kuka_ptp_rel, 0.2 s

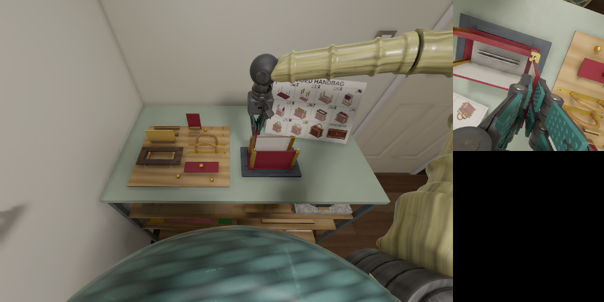R joints 118 52 59 122 100 75 74, 620 -216 229, 0 -1 -100, 17 98 -1, 4. Torso joints 708. Base. Head -10 51. Camera 125 -14 731, 62 -11 -78, -17 -99 0

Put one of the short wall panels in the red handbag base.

PTP_REL {A1 -1.82, A2 0.16, A3 0.02, A4 0.08, A5 -1.74, A6 -0.74, A7 0.42}
GRIP(0.0)
